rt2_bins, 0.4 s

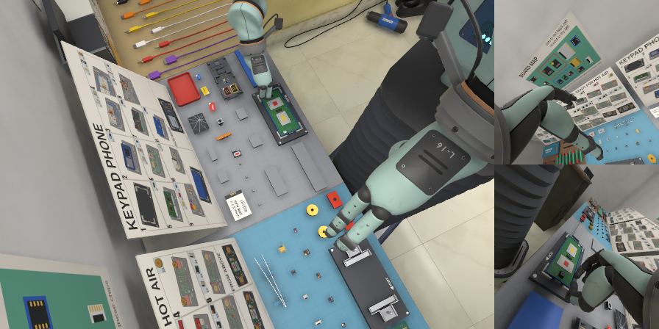R 256 -372 34, 0 0 -100, 49 87 0, 1, tips 14 29 91, 15 50 92, 6 36 62. L 471 -28 463, 0 0 -100, -100 0 0, 81, tips 13 10 103, 18 -89 104, 3 -90 105. Base. Camera 614 -52 799, -23 -25 -94, -71 70 -1

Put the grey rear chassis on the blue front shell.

0 136 104 129 127 128 52 250 128 128 128 128 128 128 128 128 128 128 128 128 128 128 128 0 128 128 128 128 128 128 128 128 128 128 128 128
